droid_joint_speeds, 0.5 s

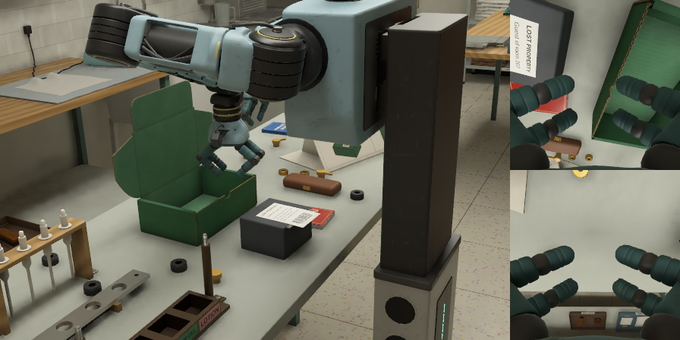R joints 103 64 -121 100 93 -69 -59, 466 -336 136, 0 1 -100, -4 100 1, 33, tips 19 -24 109, 19 25 110, -19 25 109, -19 -24 110. L joints 101 15 -116 119 -91 64 116, 309 6 136, -1 -1 -100, 97 24 -1, 33, tips 19 25 109, 19 -25 109, -19 -25 109, -19 25 109. Torso joints 818. Base. Camera -419 1114 662, 48 -80 -36, -86 -50 -4

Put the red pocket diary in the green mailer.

[-0.16, -0.39, 0.06, -0.80, 0.29, 0.00, -0.45, 0.70, 0.000, 0.000, 0.000, 0.000, 0.000, 0.000, 0.000, 0.000, 0.000, 0.000, 0.000, 0.000, -0.06, -0.47, 0.09, -0.13, 0.00, 0.02, -1.09, 0.70, 0.000, 0.000, 0.000, 0.000, 0.000, 0.000, 0.000, 0.000, 0.000, 0.000, 0.000, 0.000, 0.001, 0.000, 0.000, 0.000]
